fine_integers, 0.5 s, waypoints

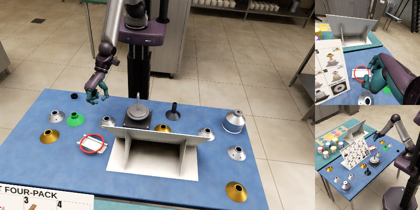R 629 -65 233, 25 27 -93, 73 -68 0, 9, tips 18 30 106, 18 63 107, 6 43 74, -10 40 66, -21 39 59. Base. Camera 1306 211 893, -73 -2 -68, -9 99 7
62941,-6478,23273,-27025,-11735,-5168,859,1766,2974,10637,1799,6324,10748,611,4343,7437,-989,3998,6615,-2131,3910,5938,0,0,0

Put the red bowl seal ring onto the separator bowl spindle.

65248,-8360,5542,-27052,-11608,-5253,881,1714,2999,10642,1799,6351,10743,605,4343,7501,-974,4008,6655,-2066,3914,5939,-7,-6,-1
